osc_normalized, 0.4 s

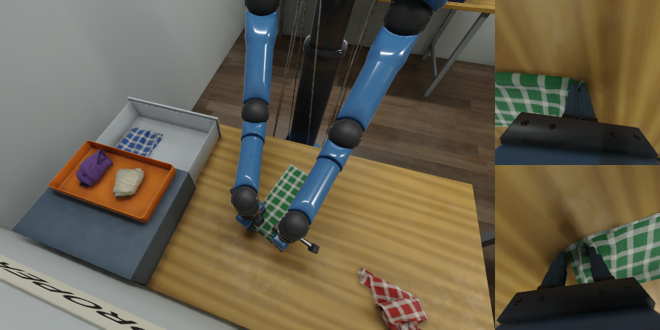R 630 -53 18, -7 10 -99, -92 38 10, 42. L 660 55 15, -4 -11 -99, 93 -38 0, 2. Base. Camera 909 60 885, -49 -22 -84, -35 94 -4

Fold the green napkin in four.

[0.002, 0.008, -0.006, 0.000, 0.000, 0.000, 0.10, 0.000, 0.000, 0.000, 0.000, 0.000, 0.000, 0.93, 0.000, 0.000, 0.000]
